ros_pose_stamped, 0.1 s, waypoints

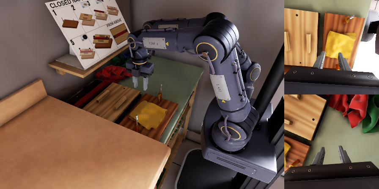R 583 -76 144, 15 6 -99, 48 -88 2, 40. L 481 163 181, -2 -5 -100, -100 0 2, 38. Base. Camera 161 797 680, 35 -71 -61, -89 -45 1
right_pose: {position: {x: 0.5833, y: -0.0759, z: 0.1440}, orientation: {x: -0.966, y: -0.247, z: -0.078, w: 0.009}}
right_gripper: {position: 0.0398}
left_pose: {position: {x: 0.4806, y: 0.1629, z: 0.1814}, orientation: {x: 0.709, y: -0.705, z: 0.008, w: 0.024}}
left_gripper: {position: 0.0383}
base: {forward: 0.0000, left: 0.0000, turn_left: 0.000}

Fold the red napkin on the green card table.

right_pose: {position: {x: 0.6150, y: -0.1104, z: 0.1313}, orientation: {x: -0.984, y: -0.136, z: -0.112, w: 0.005}}
right_gripper: {position: 0.0428}
left_pose: {position: {x: 0.4721, y: 0.1436, z: 0.1885}, orientation: {x: 0.709, y: -0.705, z: 0.017, w: 0.016}}
left_gripper: {position: 0.0413}
base: {forward: 0.0000, left: 0.0001, turn_left: 0.000}
